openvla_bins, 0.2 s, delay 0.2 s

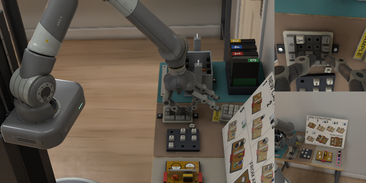R 173 62 1707, 19 77 61, 98 -9 -18, 18, tips 0 -21 175, 30 124 158, 0 20 178, -30 124 158. Camera 1180, -7 -78 -63

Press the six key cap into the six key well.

128 128 128 128 128 128 36 128 126 129 128 128 128 128 128 128 128 128 128
